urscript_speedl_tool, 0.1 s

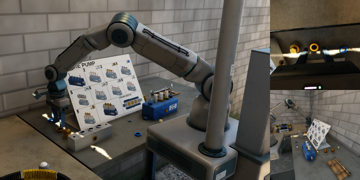R -307 545 1103, 0 100 1, -71 -1 70, 45. Base. Camera 587, 1 33 94, 100 -4 0

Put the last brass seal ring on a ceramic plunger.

speedl(in_tool([-0.003, -0.021, 0.073, 0.00, 0.00, 0.00]), a=5)
rq_move(151)
set_base([0.000, 0.000, 0.00])
